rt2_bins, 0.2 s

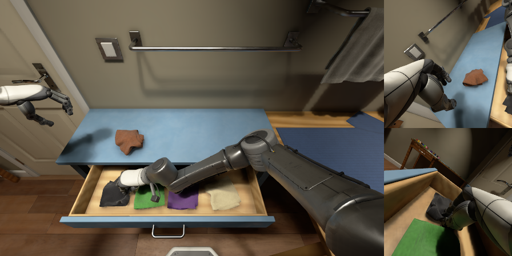R 403 276 733, 1 35 -94, 3 94 35, 1, tips 17 40 135, 25 55 136, 6 58 136, -11 52 132. L 527 447 1042, 13 -11 -99, -76 63 -17, 47, tips 13 -19 134, 25 -82 135, 7 -82 135, -11 -83 131. Base. Head 0 47. Camera 134 3 1412, 68 0 -73, 0 -100 0

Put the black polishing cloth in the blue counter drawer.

0 128 126 128 126 128 128 248 127 120 130 129 136 130 128 133 129 128 132 128 128 128 128 128 128 128 141 128 128 128 128 128 128 128 128 128 128 128 128 128 128 128 128 128
